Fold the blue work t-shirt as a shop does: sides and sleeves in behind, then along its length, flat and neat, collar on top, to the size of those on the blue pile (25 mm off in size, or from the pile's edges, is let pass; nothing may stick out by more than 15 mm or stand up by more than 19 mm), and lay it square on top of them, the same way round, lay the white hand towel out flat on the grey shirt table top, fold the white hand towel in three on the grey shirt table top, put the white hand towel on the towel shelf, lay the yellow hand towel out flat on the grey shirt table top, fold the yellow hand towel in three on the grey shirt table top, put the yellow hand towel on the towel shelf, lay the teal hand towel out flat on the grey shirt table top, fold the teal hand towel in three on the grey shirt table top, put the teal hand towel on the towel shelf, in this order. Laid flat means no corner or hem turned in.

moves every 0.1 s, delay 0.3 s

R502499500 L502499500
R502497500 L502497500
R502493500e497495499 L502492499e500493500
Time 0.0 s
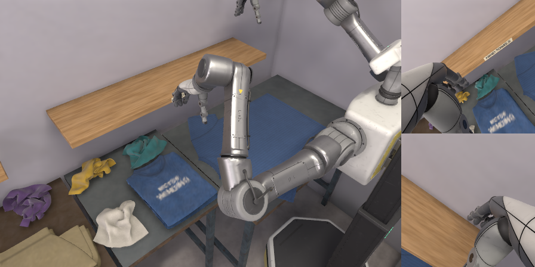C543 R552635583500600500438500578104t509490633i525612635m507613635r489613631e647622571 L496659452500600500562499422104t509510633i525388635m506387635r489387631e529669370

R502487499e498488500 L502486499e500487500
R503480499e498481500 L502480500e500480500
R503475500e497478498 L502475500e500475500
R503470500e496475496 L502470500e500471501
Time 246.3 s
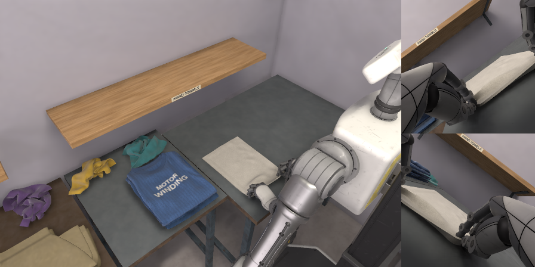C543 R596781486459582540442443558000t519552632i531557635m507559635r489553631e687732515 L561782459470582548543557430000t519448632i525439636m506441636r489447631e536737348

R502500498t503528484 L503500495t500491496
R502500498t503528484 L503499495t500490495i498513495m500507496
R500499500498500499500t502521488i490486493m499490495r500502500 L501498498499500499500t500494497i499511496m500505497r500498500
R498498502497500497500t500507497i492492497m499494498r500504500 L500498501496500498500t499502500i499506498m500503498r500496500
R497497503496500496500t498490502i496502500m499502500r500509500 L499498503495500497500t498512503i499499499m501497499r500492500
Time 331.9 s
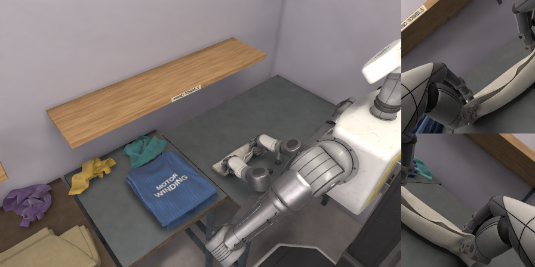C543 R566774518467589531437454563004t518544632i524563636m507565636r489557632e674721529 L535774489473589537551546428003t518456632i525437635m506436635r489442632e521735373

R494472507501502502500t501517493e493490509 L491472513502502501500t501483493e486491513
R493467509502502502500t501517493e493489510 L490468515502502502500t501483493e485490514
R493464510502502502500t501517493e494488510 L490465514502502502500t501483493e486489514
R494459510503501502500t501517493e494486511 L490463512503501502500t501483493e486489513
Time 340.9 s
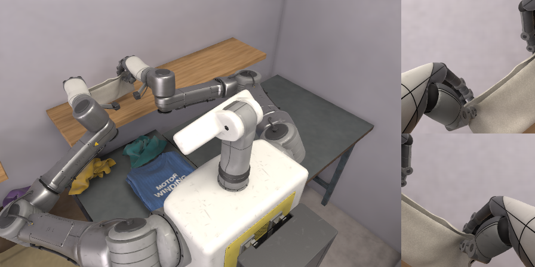C543 R427659504451571550451430552003t518545633i525563636m506565636r489556632e544665496 L393659477462571559538570439002t518455632i525437635m506436636r489442632e384684364

R478510524t501517493e485507496 L477507525t501484493
R481512523t501517493e486508496 L480511525t501483493
R485510520t501517493 L485510521t501483493
R491508514t501517493 L490509515t501484493
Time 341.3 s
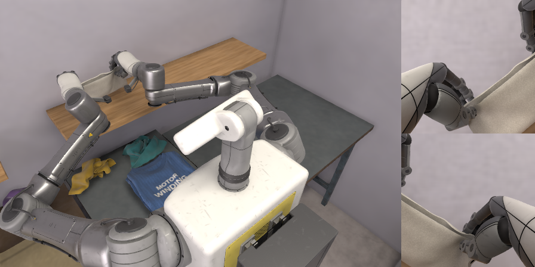C543 R417661516451571550451430552003t518545633i525563636m506565636r489556632e539666495 L384662488462571559538570439002t518455632i525437635m506436636r489442632e386684368

R496505507t501517493 L496506508t501484493
R500503500t501517493 L501505501t501483493
R502506496500500500500t501517493 L503507497500500500500t501483493e501503499
R502510494t501517493 L504510495t501484493e501504497
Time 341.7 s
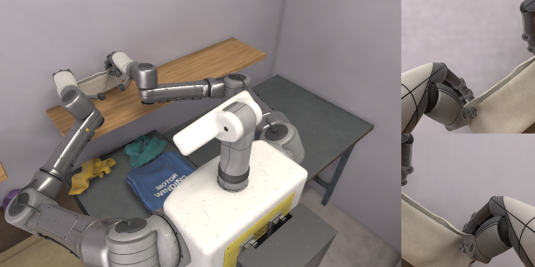C543 R411666524450571550451430551003t518545633i525563636m506565636r489556632e536668494 L378666497462571559538570439002t518455632i525437635m506436636r489442632e388684372

R504514494499500499500t501517493 L504514493499500499500t501484493
R506516493499500499500t501517493 L506516492t501483493
R508516492498500498500t501517493 L508516491498500499500t501483493
R509515490498500498500t501517493 L510516490497500498500t501483493
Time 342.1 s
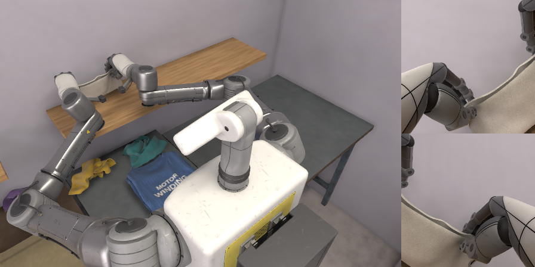C543 R412669522450571550451430552003t518545633i525563636m506565636r489556632e537671494 L379670496462572559538570439002t518455632i525437635m506436636r489442632e388687370

R509513488497500497500t501517493 L510515489496500498500t501483493
R510514487497500497500t501517493 L511515487496500498500t501483493
R510514487497500497500t501517493 L511514486497500498500t501483493
R510514487497500497500t501517493e505503501 L511513486497500498500t501483493
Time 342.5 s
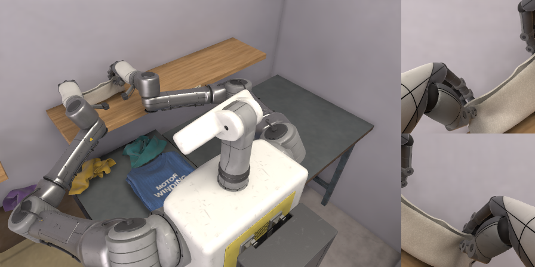C543 R414676519452574548449433554003t518545633i525563636m506565636r489556632e539674494 L382677492464574557539567437002t518455632i525437635m506436636r489442632e388691367

R509512487497500497500t501517493e504500501 L511512486496500497500t501483493e498502494
R510511486497500496500t501517493 L511511487495500497500t501483493
R511510486496500496500t501517493i498483494 L511510487495500497500t501483493
R512511485496500495500t501517493 L512509486495500497500t501483493
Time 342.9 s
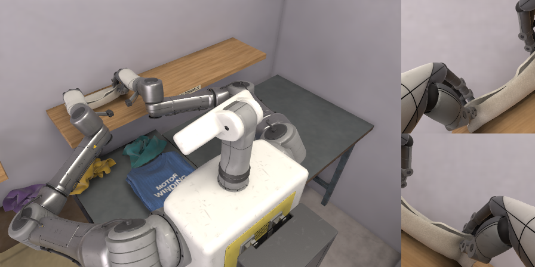C543 R418682514455578544446437556003t518545633i525563636m506565636r489556632e542676494 L386683487466578553541563434002t518455632i525437635m506436636r489442632e388694364

R511508486496500496500t501517493 L512507486495500497500t501483493
R511506486496500496500t502518492m500491496 L511506486495500497500t501483493
R509504488496500497500t502518492 L509505489496500497500t501483493
R506503491498500498500t502519493r500499499 L506502492497500498500t501483493
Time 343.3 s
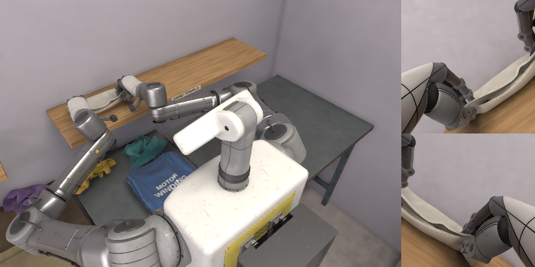C543 R423687508460582540443443559003t518544633i525562636m506565636r489556632e544676494 L391688481470582548544557430002t518456632i525437635m506437636r489442632e388694362

R503502495499500498500t502519493 L503501495t501483493
Rt502519492 Lt501483493
Rt502519492i497484494r500498500 Lt501483493
Rt502519492 Lt501483493
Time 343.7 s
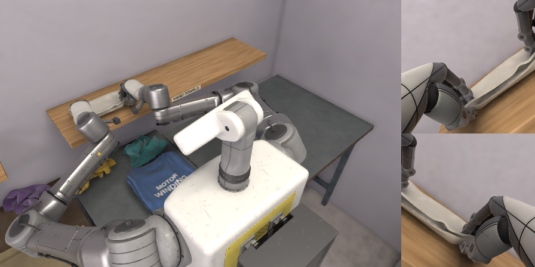C543 R426689504463585537441448562003t517543633i525561636m506564636r489557632e545676494 L394690477472586544546552428003t518456632i525437635m506437636r489442632e387695361

Rt502519492 Lt501483493
R501499499497500497500t501517493i498486494m500492497r500499499 L500499500496500498500t501485494i498511496m500507497
R501497500492500492500t500508497i499493497m500495498r500503499e494483503 L500497500490500494500t500494498i499506498m500503498r500497500
R502496499489500490500t499498500i499500498m500499499r500506499e492477503 L500497500487500492500t499505501i500499500m500499499r500493500e496477514
R502497498490500491500t498491501i499506499m500503499r500508499 L501497499489500492500t498511502i500495501m500495500r500491499
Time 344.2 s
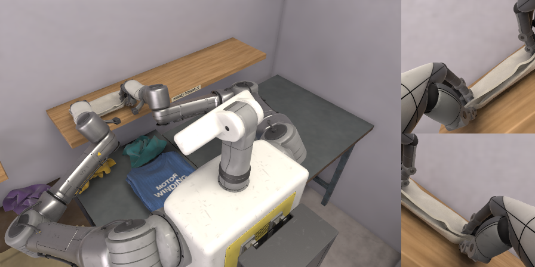C543 R426690504464586536440449562003t517543633i525561636m506564636r489557632e544676494 L394690477473586543546551427003t518456632i525437635m506437636r489442632e387694361

R503498496492500492500t499495501i500503500m500500499r500506500 L502498497491500494500t499508501i500497500m500497500r500494500
R504498496494500494500t499493500i500505500m500503500r500506501 L504499496493500495500t498510501i500494500m500495500r500494500
R504497496495500495500t500497500m500501500 L503499496494500496500t499508501i501497500m500498500r500498500
R504497497496500496500t499495500i500507500m500505500r500506500 L503499496495500497500t498510501i500494500m500495500r500496500
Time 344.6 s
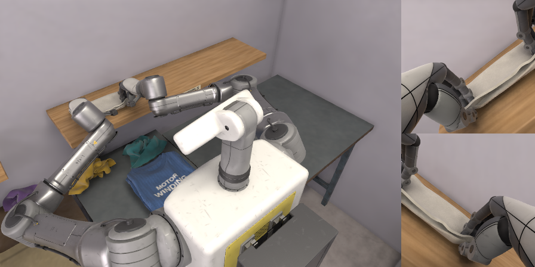C543 R427689503475594524435465568013t516537634i525565635m507566635r489564631e542668495 L394689477482594529550535421012t516462634i524434636m506434635r489434631e386687365

R504497497497500496500t500499500i500503500m500502500r500502500 L503500496496500498500i500497500m500497500
R504498496498500497500t499496500i500504500m500505500r500504500 L503500495496500498500t498511500i500494500m500494500r500494500
R503498496498500498500t500498500i500501500 L503500495497500498500i500497500m500497500r500497500
R503499496498500498500t499495500i500504500m500507500r500506500 L503499495498500499500t498512500i500495500m500495500r500495500
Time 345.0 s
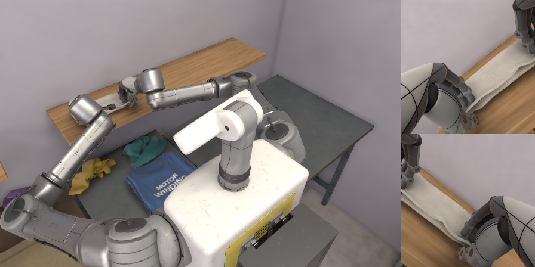C543 R429689502481597518433474570023t515532634i525571635m507570635r489570631e541665496 L395689475487597522552525418025t515469634i525427636m506428635r489429631e386684367

R503498496t500497500i500501500m500502500r500502500 L502498496499500499500i500497499
R502495497t499495500i500504500m500503500r500504500 L502496497t498511500i500494499m500494499r500494500
R502491497t499493500i500506500m500505500r500507500 L502492497t498512499i500491499m500491499r500492500
R503488496t499491500i500509500m500508500r500510500 L504488496t499506500i500495501
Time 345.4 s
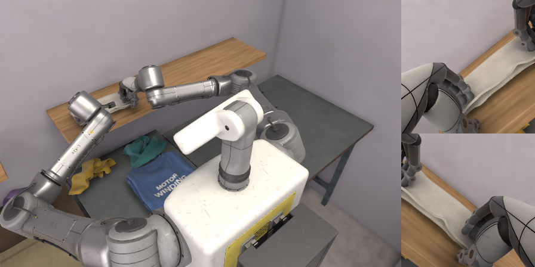C543 R430689501485598515432479570032t515528634i525575635m507576635r489575632e541664496 L396689473489598518552521417040t514478634i525421636m507422635r489424631e385683367

R505485494i500507500 L505484494t500498501i500499501m500498501
R506483493 L507483492t501495501m500502501
R505486493 L506485492t501495500
Rt500499500 Li500501500
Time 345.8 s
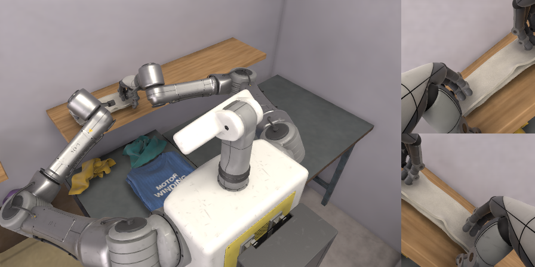C543 R431685500485598515432479570047t513520634i525582635m507583635r489584632e541662496 L397686472489598518552521417059t512489634i525414635m507413635r489415631e385681368

hold
hold
R500499499
hold
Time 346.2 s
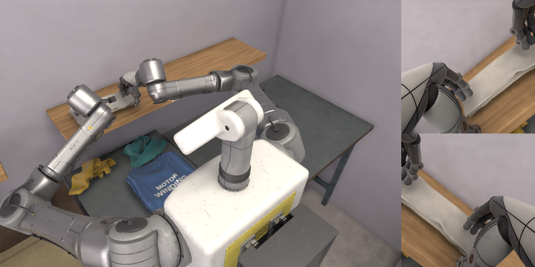C543 R432681498485598515432479570051t513517634i525585635m507584635r489585632e541660496 L399681470489598518552521417052t513483634i525415636m507415635r489415631e385680368

hold
R501498498 L501498498
hold
R500499498 L501499499
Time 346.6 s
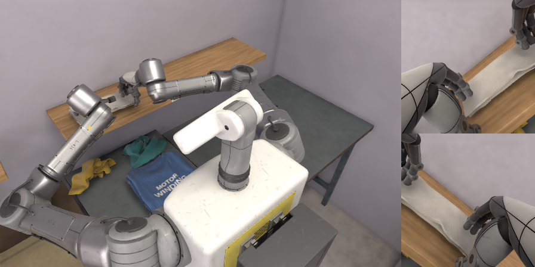C543 R432681498485598515432479570051t513517634i525585635m507584635r489585632e541660496 L399682470489598518552521417051t513483634i525415636m507415635r489415631e385680368

hold
hold
R503499497 L502499497
R505499495 L503498494
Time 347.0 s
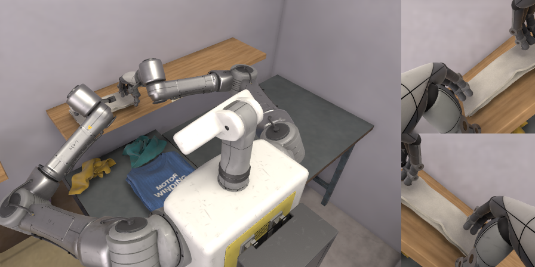C543 R432681497485598515432479570051t513517634i525585635m507584635r489585632e541660496 L399681470489598518552521417051t513483634i525415636m507415635r489415631e385680368

R508498493 L505498490501501501500
R510498491501500501500 L506498486
R513499488e509500502 L508499481501501501500e495502489
R516499484502500502500 L509500478501500501500
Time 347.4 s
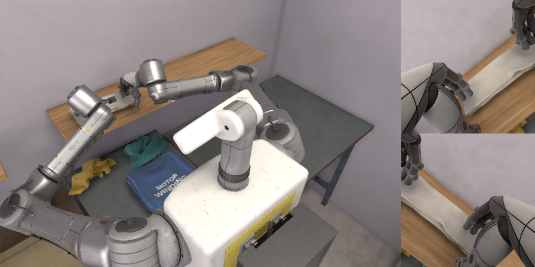C543 R433681496485598515432479570051t513517634i525585635m507584635r489585632e542660496 L400681468489598518552521417051t513483634i525415636m507415635r489415631e384680367

R520500480502500502500 L512500474502500501500
R523500478502500502500 L513499471503501502500
R523501477502500502500 L513500469503502502500
R521501476502500502500 L511502468502502502500
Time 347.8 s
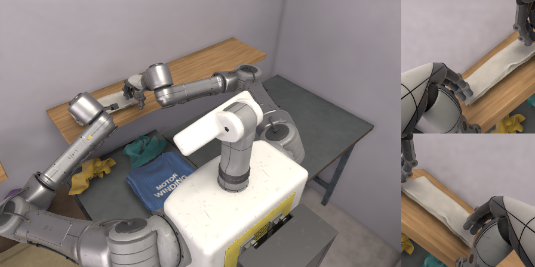C543 R439681490482597518433475570051t513517634i525585635m507584635r489585632e547661497 L403681460487597521551524417051t513483634i525415636m507415635r489415631e382682361

R518502479502500502500 L506503471502501501500
R515504482503499502500e507504500 L501504474502502501500
R512509486503499502500 L497510477502503501500
R510514488502498502500 L495518477502503501500
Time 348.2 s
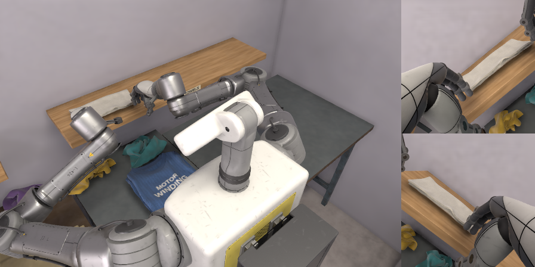C543 R448681481478595521434470569051t513517634i525585635m507584635r489585632e551664497 L407682448485596526548530418051t513483634i525415636m507415635r489415631e380686352

R508521489502498502500 L493528478502503501500
R507525489502498502500 L492536479502504501500i500501500e505521454
R507530490502498502500 L492543480501504501500m500501500e508523451
R506532492503498503500 L491546480501504501500e512524451
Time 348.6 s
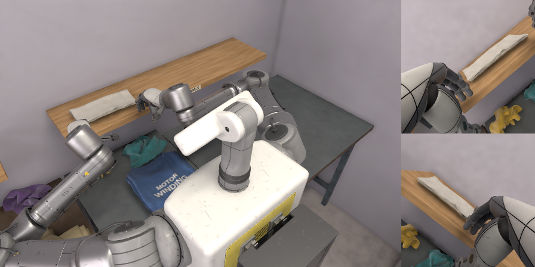C543 R452687477474594524434465566051t513517634i525585635m507584635r489585632e554668497 L405689439485594529544533417051t513483634i525415636m507415635r489415631e380692338

R505533493503498503500 L491547483502503501500e515524454
R503531493502498503500 L490545487502503501500r500501500
R501528494502497502500 L488543491501504500500t500499500
R500526495502496502500 L486540494500505500500
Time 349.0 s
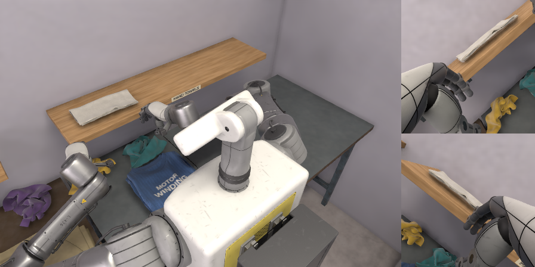C543 R453699473470592527433460563052t513517634i525585635m507585635r489585632e558679495 L401707432485593532539536415050t513483634i525416636m506416635r489415631e384701318

R500525495502496502500e510516495 L485540497499506500500
R500524495501496503500e509514495 L485540500499506500500m500501500
R499524495501496503500e509514494 L482540505499506499500
R499524496501496502500t500499500i500501500m500501500 L480540509498505499500
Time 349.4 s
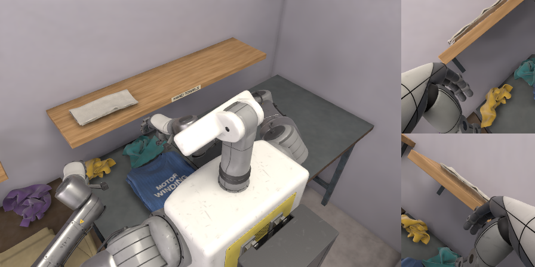C543 R453710471466590528431456558052t513517634i525585635m507585635r489585632e561687492 L395725429487593533533535412050t513482634i525416636m506416635r489416631e389706306

R498522496502496502500 L479536512498505499500
R498521495502495502500 L479534514498506499500t500499500i500501500r500501500
R498518495501495502500 L480529516499506500500
R498516496501496502500 L481527518498505500500
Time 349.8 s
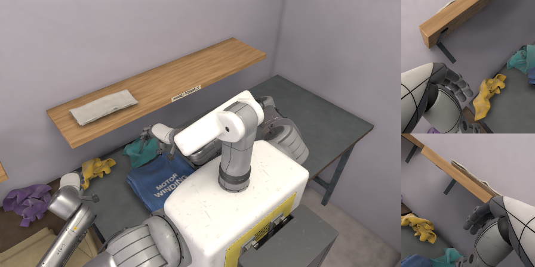C543 R452720469462588528430453553053t513517634i525585635m507585635r489585632e565693489 L387742432491595531526532409049t513482634i525416636m506417635r489416631e390708305

R498515496501497502500 L482523520498504500500
R498514498500498501500e501505497 L483520521497504499500
R497512498499498501500e499503499 L485519522496504499500
R496511498500498500500 L484517523496503500500
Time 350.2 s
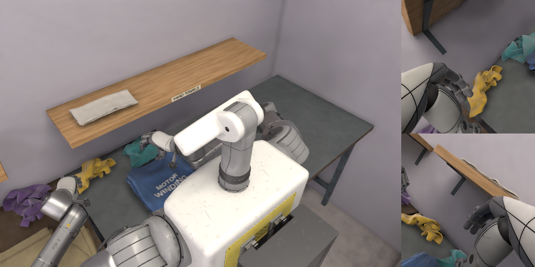C543 R450727468458587527428450548053t513516634i525585635m507585635r489585632e567698487 L379754439494596529519529406048t513481634i525417636m506417635r489417631e388707312

R496510498500498500500 L484516525497503500500
R496508499500498500500 L483514526497503500500
R496507499500498500500 L483512524497503500500e493483540
R497506498500498500500 L485509523497503500500e494482539
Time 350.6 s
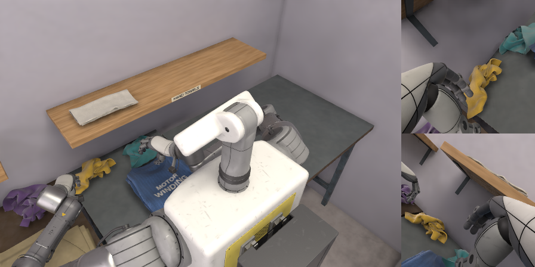C543 R448733467457587526427450546053t513516634i525585635m507585635r489585632e566700486 L372762449496597524514524404048t513481634i525417636m506417635r489417631e385704325

R498504499 L486506520497502500500
R498503499500499501500 L489504517497501500500
R498501499500499501500 L491501514498501500500
R499500499 L493500512499501500500
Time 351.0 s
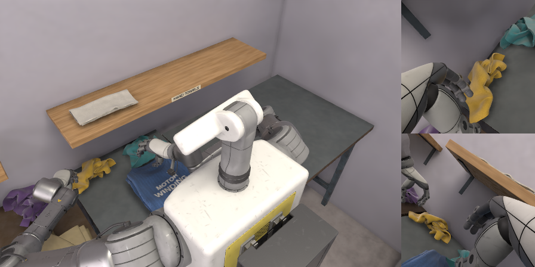C543 R447736467457587525425450544053t513516634i525585635m507585635r489585632e566701486 L366767459498598520510520402048t513481634i525417636m506417635r489417631e383697340

R500500500 L495499508
R500500500 L498499504
L500498502
hold
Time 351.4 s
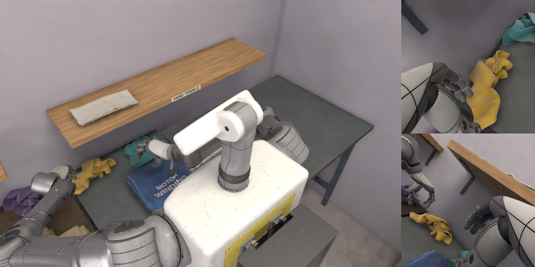C543 R446736467456586524425450544053t513516634i525585635m507585635r489585632e566702485 L362768464499598517509518402048t513481634i525417636m506417635r489417631e382693348

hold
L502499499
hold
hold
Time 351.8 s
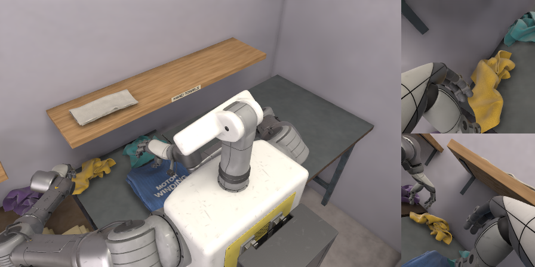C543 R446736467456586524425450544053t513516634i525585635m507585635r489585632e566702485 L362768464499598517509518402048t513481634i525417636m506417635r489417631e383693349

hold
R501500500
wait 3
L500501498499501500500
L500504497
L498508496498500500500
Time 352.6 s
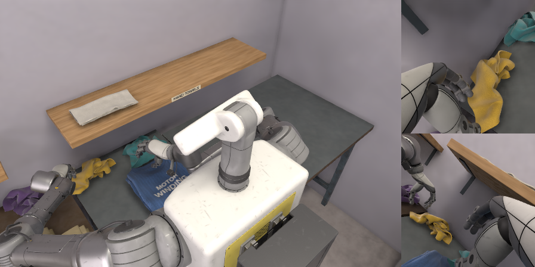C543 R446737467456586524425450544053t513516634i525585635m507585635r489585632e566702485 L362768464498598517509518402048t513481634i525417636m506417635r489417631e383693349

L498513495497500500500
L498513496
L499513496498500500500t500499500i500501500m500501500r500501500
L500514497497500500500
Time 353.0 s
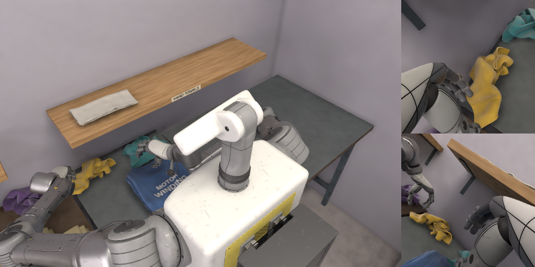C543 R446737467456586524425450544053t513516634i525585635m507585635r489585632e566702485 L361772463499599515509515401048t513481634i525417636m506417635r489417631e383693350

L501514498497500500500
L501514500497500500500
L501513499497499500500
L501510499
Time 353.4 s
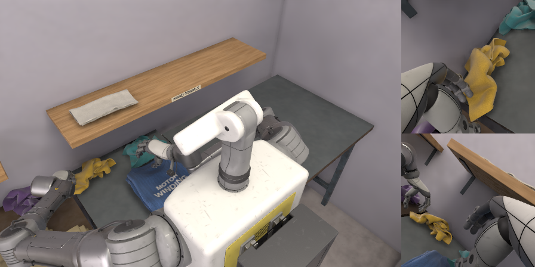C543 R446737467456586524425450544053t513516634i525585635m507585635r489585632e566702485 L360778462499599511508511401046t513481634i525418636m506418635r489418631e384694354

L501507498499500500500t500499500i500502500m500502500r500502500
L501503499t500498500m500501500r500504500
L501502500t500492499i500505499m500502499r500506500
L501502501t501484497i499509498m500504499r500505500
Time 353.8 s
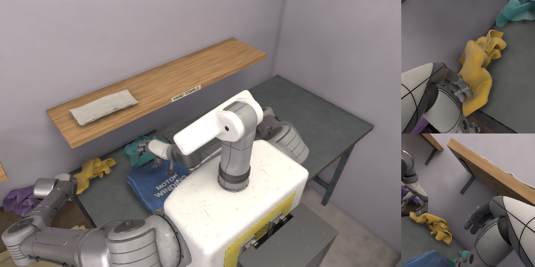C543 R446737467456586524425450544053t513516634i525585635m507585635r489585632e566702485 L360782462500600508509508401046t514480634i525419636m506419635r489418631e386695357

L501502502501500500500t501483497i499508498m500504499
L501501502502500501500t501483496i499509498m500506499r500503500
L501500501t500491498i500507499m500505499r500504500
L501499501t500491498i500508499m500505500r500504500
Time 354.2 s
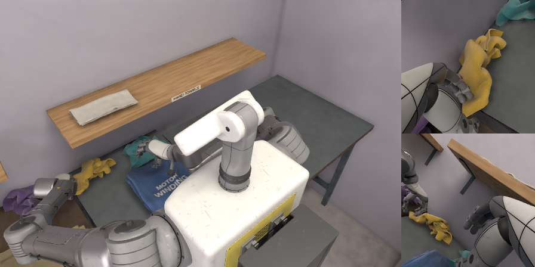C543 R446737467456586524425450544053t513516634i525585635m507585635r489585632e566702485 L360783463500600508509508401026t516467632i524427634m506423634r489424631e387696358

L502499501501500500500t499493499i500507499m500505500r500504500
L502499501502500500500t499493499i499507499m500505500r500504500
Lt499495499i499506499m500504500r500505500
L502499500502500500500t499497499i500505499m500504500r500505500
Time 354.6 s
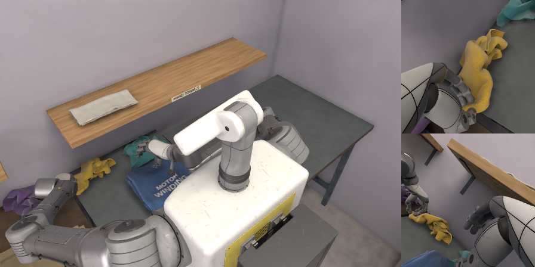C543 R446737467456586524425450544053t513516634i525585635m507585635r489585632e566702485 L359783464499599510509510401008t518456630i524434633m506430634r489429631e387696359

L502500501t499499500r500504500
L501500501502500500500t499499500i500504499
L502500501502500501500t499497500i500504500m500502500r500502500
L502500501502500501500t500492497i499506498m500503499
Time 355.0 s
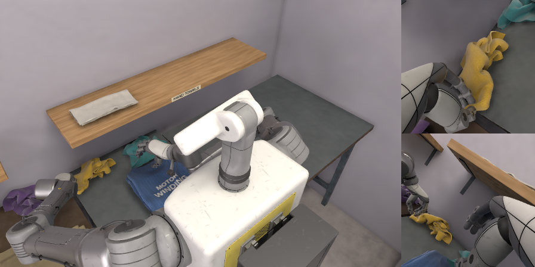C543 R446737467456586524425450544053t513516634i525585635m507585635r489585632e566702485 L359783465499599513509513401004t518455630i524437633m506434634r489435631e387697358

L502500501502500500500t500491497i499507498m500504499r500502500
L502501501503500500500t500490497i499508498m500505499
L502501501504500501500t500490497
L503501500504500501500t500489496i499509497m500505499r500502500
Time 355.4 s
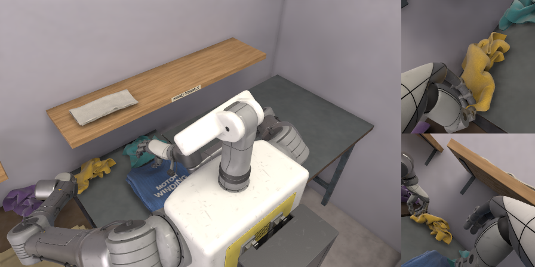C543 R446737467456586524425450544053t513516634i525585635m507585635r489585632e566702485 L359783466499599515509516402002t518454630i524438634m506435634r489437631e388698358

L503501500504500500500t500488495i499510496m500506498
L503501500505500500500t500488495r500502500
L502501501506500501500t500488495
L502501501508500501500t500487495
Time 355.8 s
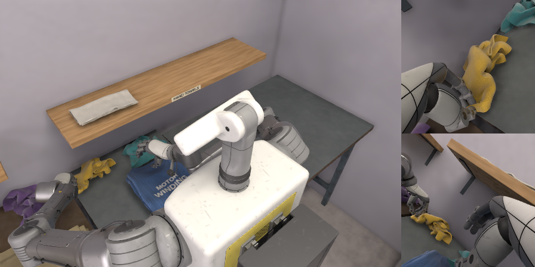C543 R446736467456586524425450544053t513516634i525585635m507585635r489585632e566702485 L359783466498598521509521403001t518454631i524438634m507436634r489439632e388699357

L502501500509500501500t500487495
L502501500507500501500t500487495i498510497
Lt500487495r500501500
L503497499t500487495
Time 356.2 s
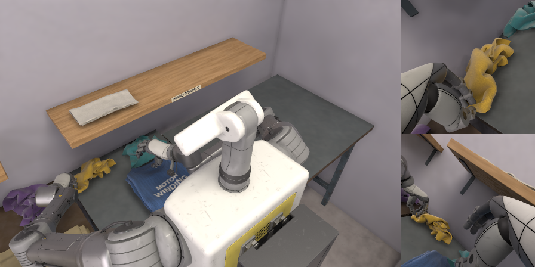C543 R446737467456586524425450544053t513516634i525585635m507585635r489585632e566702485 L359783467497595531508531405001t518454631i525438634m507436635r489441631e389703354

L503492498t501487495i499511496m499506498
L503487496t501486495
L504482493t501486495m500506498r500501500
L505479489t501486495i498511496
